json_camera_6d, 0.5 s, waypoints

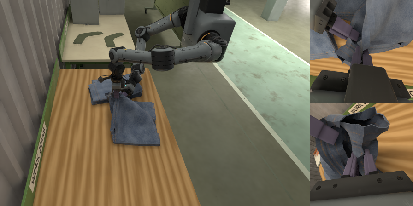R -228 -17 1354, -46 77 -45, -66 4 75, 18. L -230 -45 1280, -13 70 71, 4 71 -70, 7. Base. Camera 1810, 12 -76 -64
{"right": {"position": [-0.228, -0.017, 1.354], "rotation": [-0.592, -0.642, -0.488, -0.663, 0.043, 0.748], "gripper": 0.018}, "left": {"position": [-0.230, -0.045, 1.280], "rotation": [0.991, 0.058, 0.119, 0.042, 0.715, -0.698], "gripper": 0.007}, "base": [0.000, 0.000, 0.000]}

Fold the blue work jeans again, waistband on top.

{"right": {"position": [-0.231, -0.015, 1.355], "rotation": [-0.591, -0.642, -0.488, -0.663, 0.043, 0.747], "gripper": 0.005}, "left": {"position": [-0.230, -0.045, 1.279], "rotation": [0.991, 0.058, 0.120, 0.042, 0.715, -0.697], "gripper": 0.006}, "base": [0.000, 0.000, 0.000]}
